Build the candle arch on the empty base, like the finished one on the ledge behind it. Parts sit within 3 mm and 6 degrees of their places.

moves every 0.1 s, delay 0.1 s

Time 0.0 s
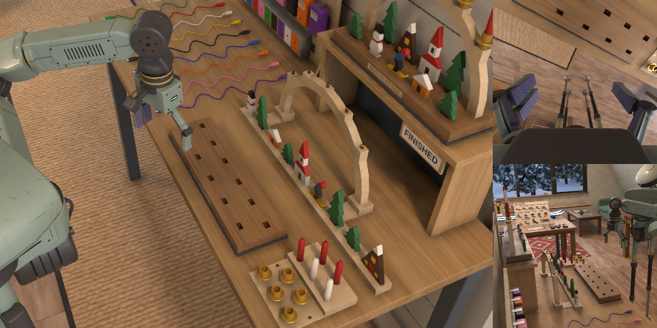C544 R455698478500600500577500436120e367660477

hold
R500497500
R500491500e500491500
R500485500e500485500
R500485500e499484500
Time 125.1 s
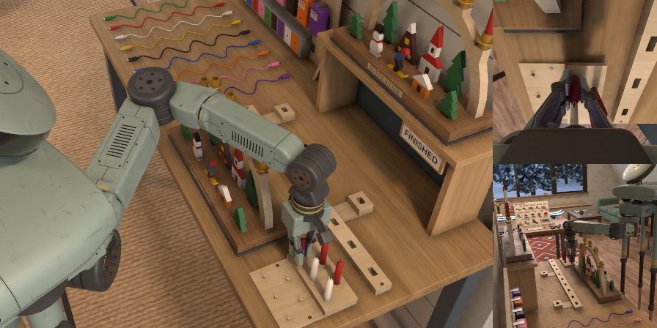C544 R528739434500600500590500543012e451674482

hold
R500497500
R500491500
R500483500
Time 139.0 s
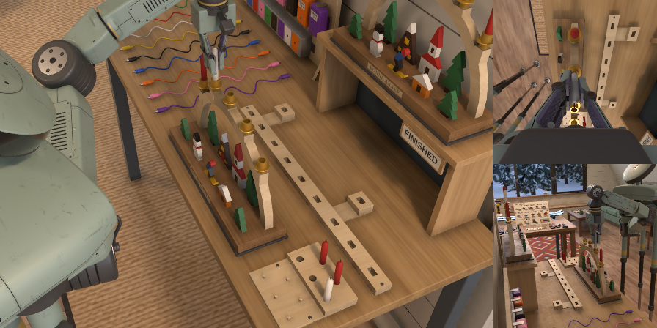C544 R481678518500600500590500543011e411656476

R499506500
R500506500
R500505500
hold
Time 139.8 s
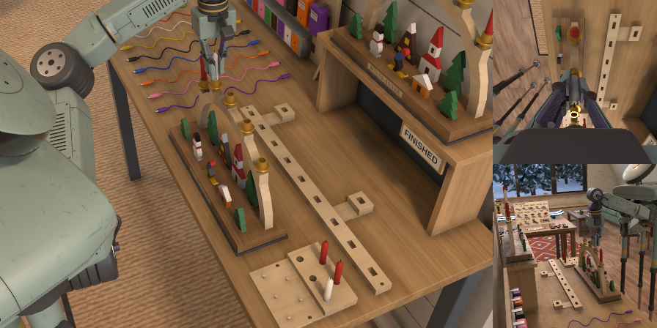C544 R481681518500600500590500543011e410657477

hold
R500500500500500500510
R504496492
R509491480
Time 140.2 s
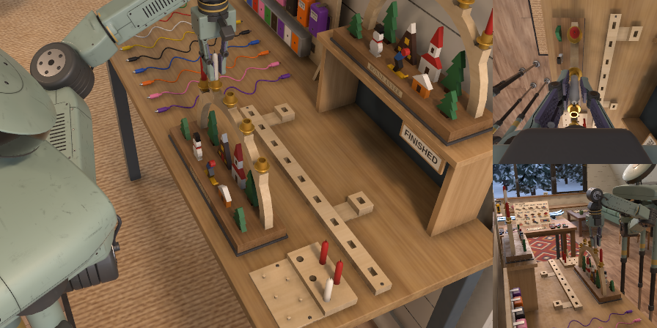C544 R481681518500600500590500543019e410657477

R517487466
R523488458
R528491454
R530496452
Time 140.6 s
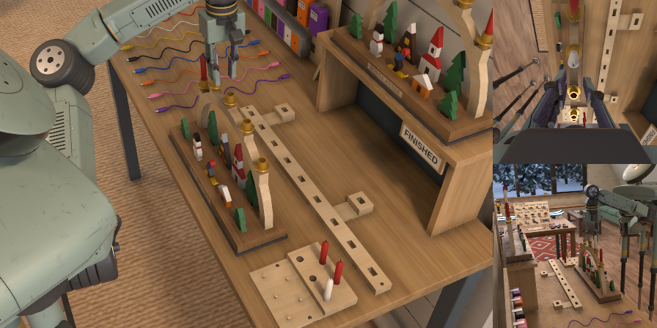C544 R487677506500600500590500543029e411654475

R532500451
R533504452
R533510453
R533515454
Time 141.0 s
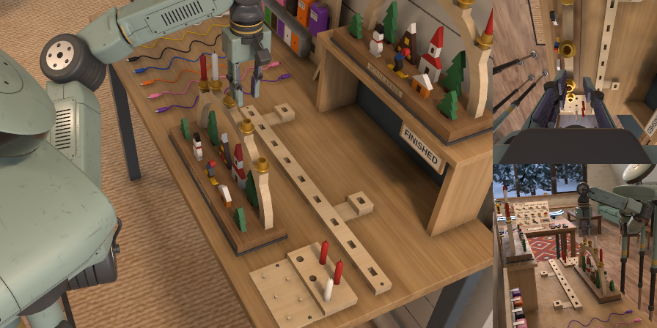C544 R500676487500600501590500543029e418651475

R532520455
R531524458e522499500
R530530459e525504502
R529533460e530517508
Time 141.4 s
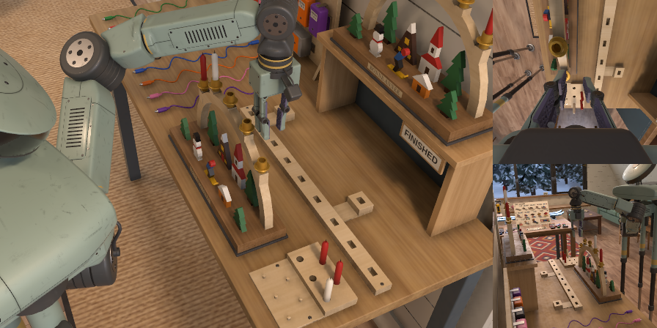C544 R513684469500600501590500543029e427650475

R528535462e532521509
R527537464
R527537465
R526538464
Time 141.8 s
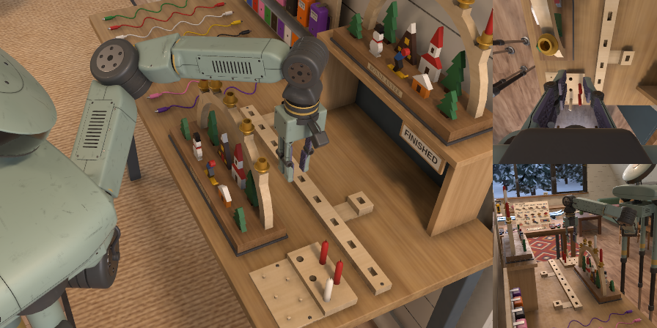C544 R525698453500600500590500543029e440656477

R526538466
R525538466
R521532472
R516524479
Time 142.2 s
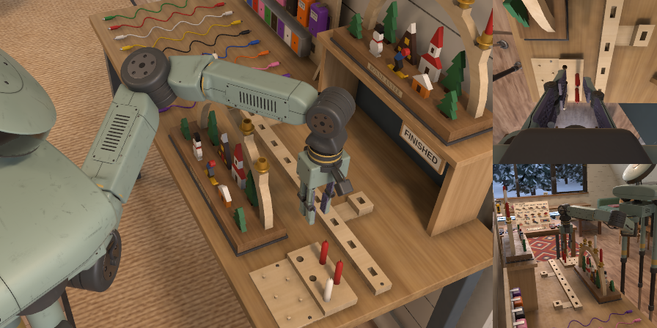C544 R535714439499600500590500543029e454660476

R510515487
hold
hold
hold
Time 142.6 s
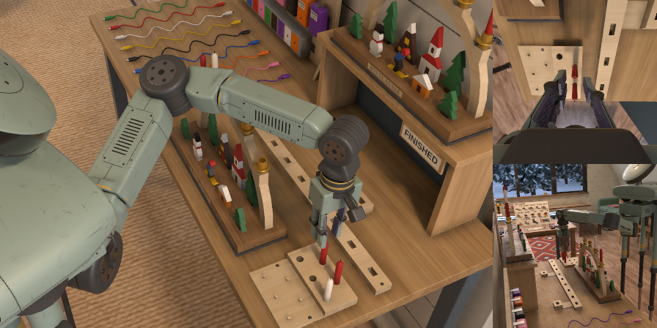C544 R540721432500600500590500543029e460663475

R500502500
R500512500
R500524501500500500490
R500536501
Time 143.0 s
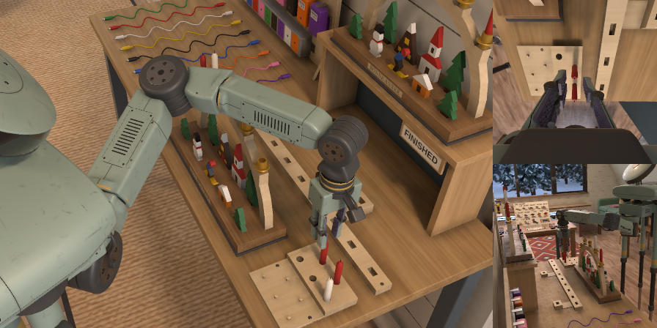C544 R540722432500600500590500543029e460663475

R500539500
R500532500
R500521500500500500481
R500510500
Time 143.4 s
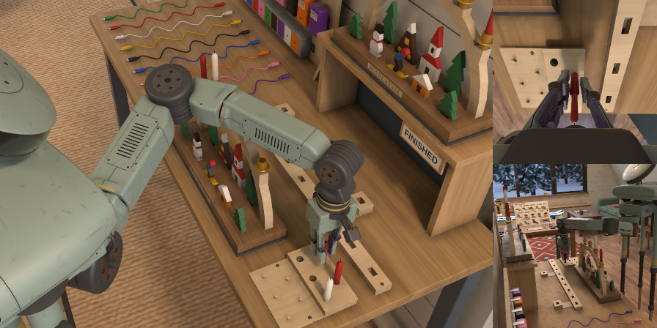C544 R540737433500600500590500543019e461670477

R500504500
hold
hold
hold
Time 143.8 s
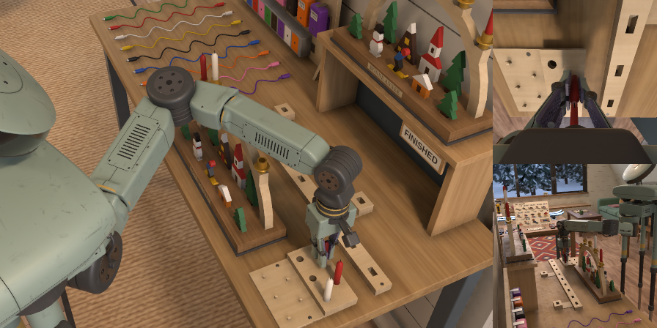C544 R540739433500600500590500543011e462671477

R500501500
R500495500
R500488500
R500479500
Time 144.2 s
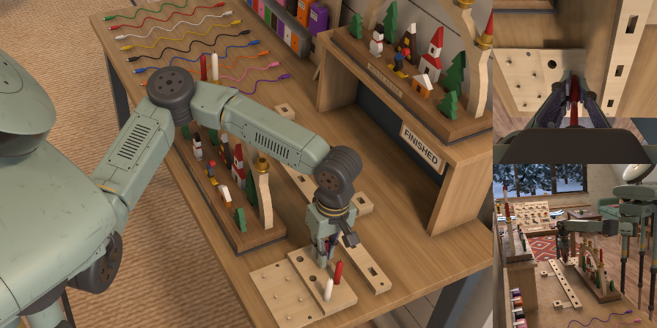C544 R540739432500600500590500543011e462671477

R499473502
R494466510
R488460520
R483457528
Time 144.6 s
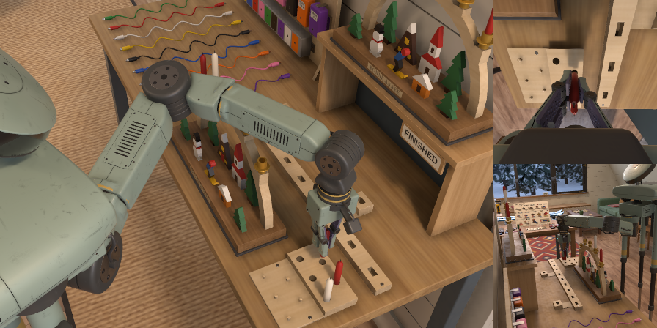C544 R540730433500600500590500543011e459666476

R481457532
R479458534
R478459535
R477460536
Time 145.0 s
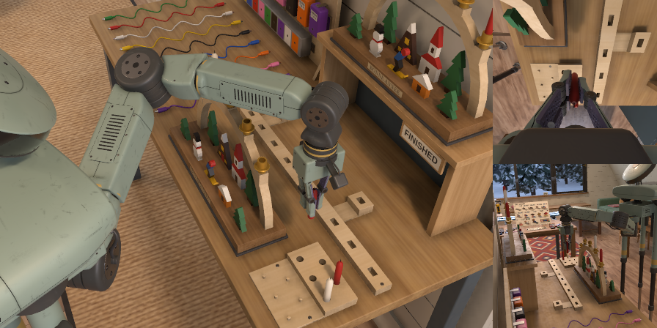C544 R531710446500600500590500543011e447660478

R476460538
R476461538
R476462538
R474464538
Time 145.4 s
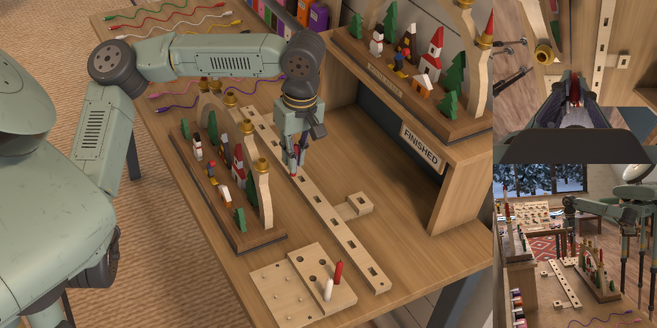C544 R522694461500600500590500543011e436656478

R473465539
R472468538
R470469539
R466473539
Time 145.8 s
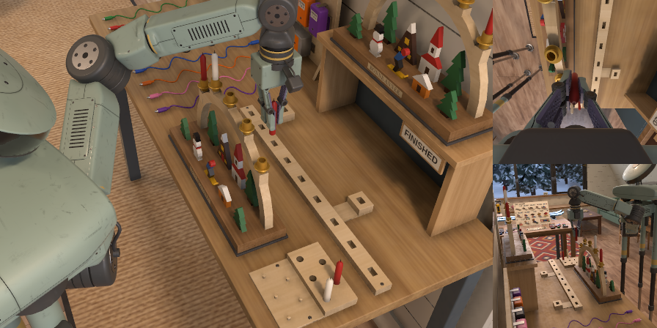C544 R511680477500600499590500543011e427653477

R464478539
R465486537e478497496
R469494532e479497495
R477503523e483500497
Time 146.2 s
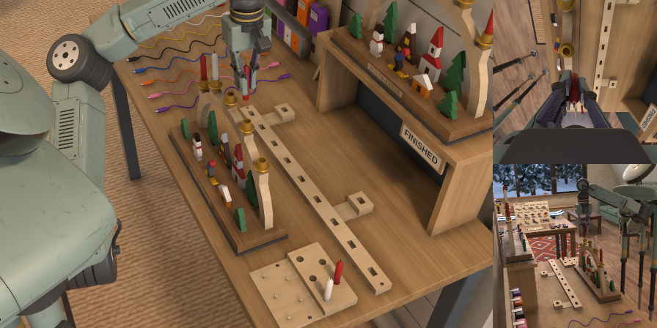C544 R496670492500600500590500543011e418651475

R486508514e488504500
R494507507
hold
hold
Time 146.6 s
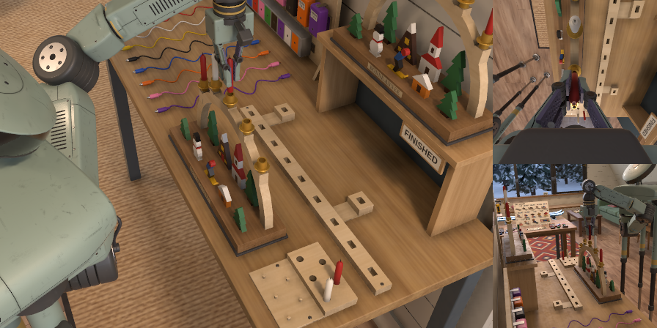C544 R490672499500600500590500543011e413652475

hold
R500501499
R500503499
R500505499
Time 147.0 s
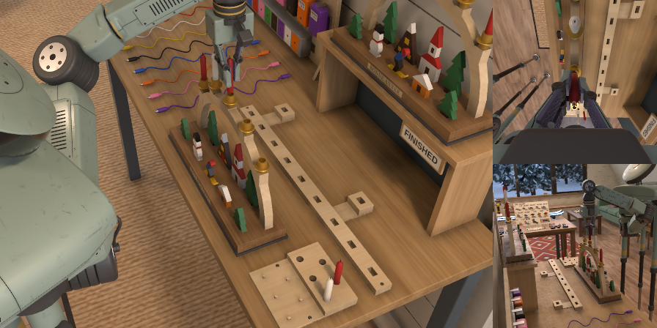C544 R490672499500600500590500543011e413652475

R500505500
R500505500
R500505500
R500506500
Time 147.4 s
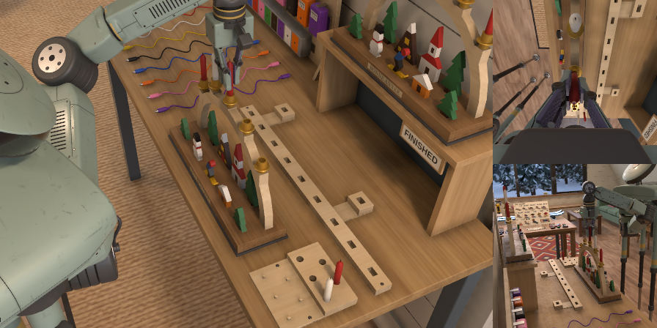C544 R490674499500600500590500543011e412653475

R500505500
R500505500
R500505500
R500504500
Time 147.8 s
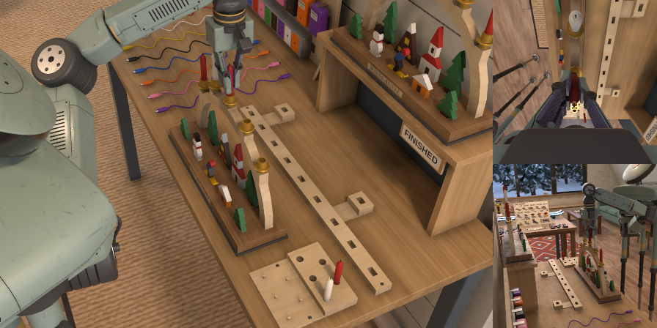C544 R490676499500600500590500543011e411654475

hold
hold
hold
R500500500500500500510
R500500500500500500508
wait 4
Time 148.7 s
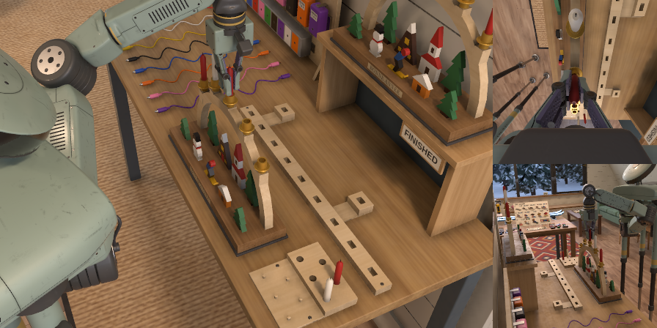C544 R490677499500600500590500543011e411655476

hold
hold
R503500494500500500510
R507500484
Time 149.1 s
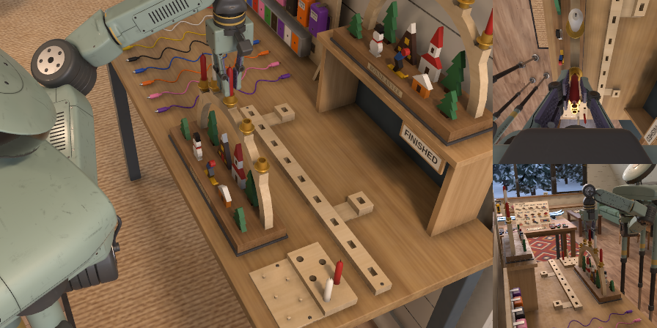C544 R490677499500600500590500543019e411655476

R511501472
R514502464
R518504458
R521507452
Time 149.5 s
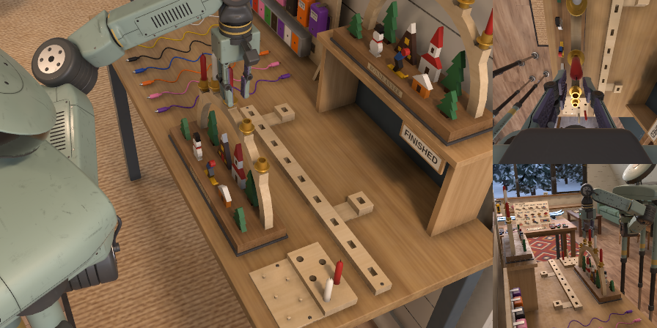C544 R493678489500600500590500543029e412653475

R522511449
R523514450
R524517451
R526521452
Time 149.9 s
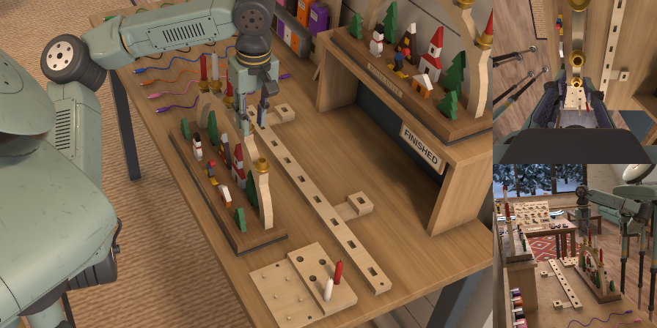C544 R502682469500600501590500543029e418651475

R526524453e531508506
R527526454e535511507
R527528455e537511505
R527529456e542516504
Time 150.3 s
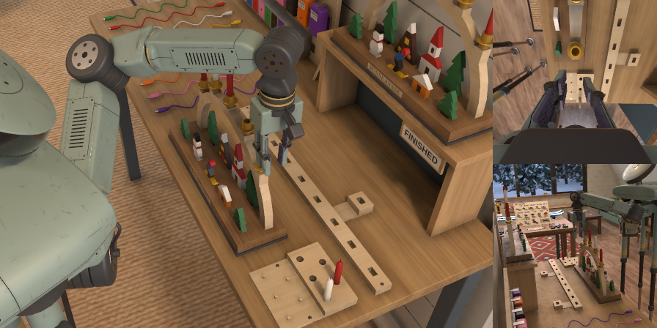C544 R513691450500600500590500543029e430653477

R527529458e543517502
R528530458
R527530459
R526530459
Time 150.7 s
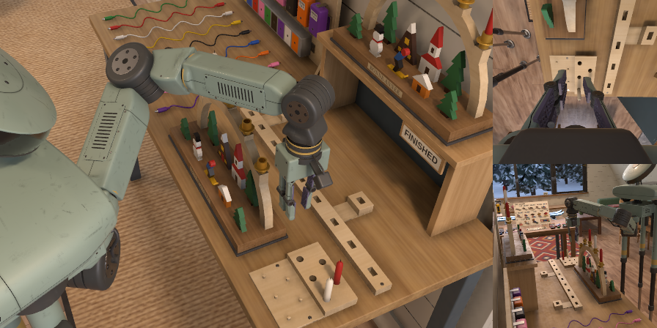C544 R525703432499600500590501543029e448658477

R526529462e543521493
R524527465e542525492
R521523471
R516518477
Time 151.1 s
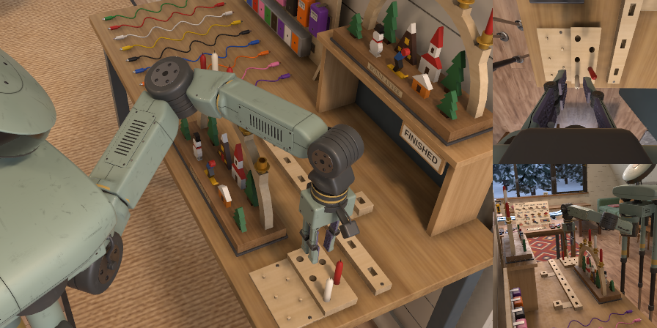C544 R535716416499600500590501543029e466664473

R511512484
R505506492
hold
hold
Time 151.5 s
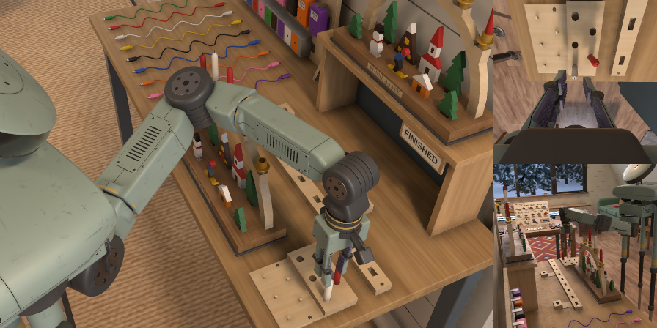C544 R540721409499600500590500543029e473666469

hold
R500512501
R500525501500501500490
R499537501
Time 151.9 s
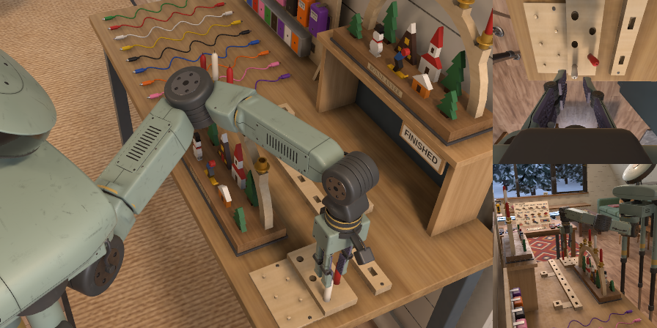C544 R540722409500600500590500543029e473666470

R500539500
R499533500
R500520500500500499481
R500510500
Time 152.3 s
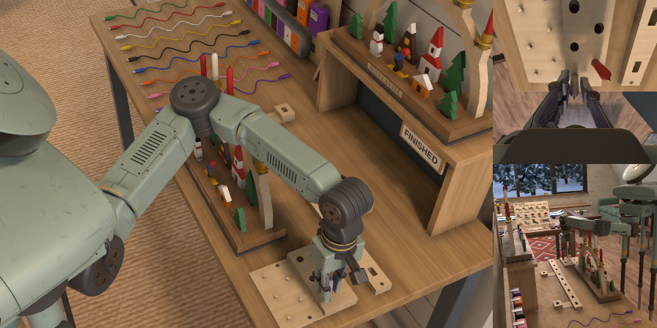C544 R540737409500600500590500543019e474673471

R500504500
hold
hold
hold
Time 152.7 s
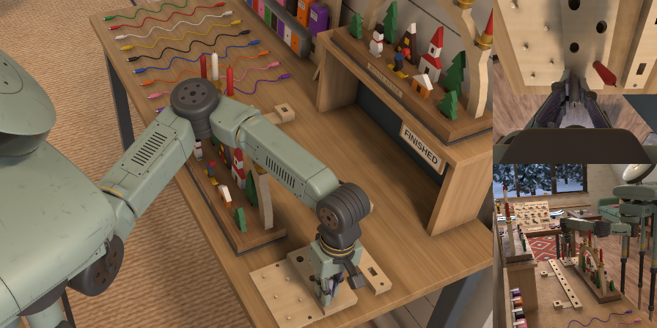C544 R540739409501600500590499543011e474674472

R500500500
R500495500
R500488500
R500479500
